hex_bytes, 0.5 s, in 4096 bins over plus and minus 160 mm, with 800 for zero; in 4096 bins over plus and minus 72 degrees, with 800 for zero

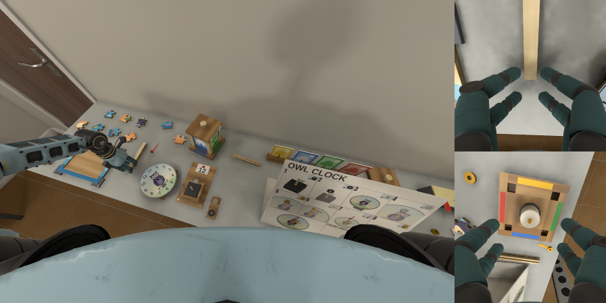R 718 542 -89, -1 100 0, -14 0 -99, 75, tips 18 -45 131, 19 45 131, -19 45 131, -19 -45 131. L -458 643 286, 0 100 0, 97 0 -23, 23, tips 19 20 131, 19 -19 130, -19 -19 130, -19 19 130. Base. Head 0 60. Camera 669, 0 87 50, 100 0 0

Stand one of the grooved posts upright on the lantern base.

8017FC8018008008005418008008008008008008008008008008008007FE80884A800800800C8880081480E8007DE8118007DE811800822811800800800800800
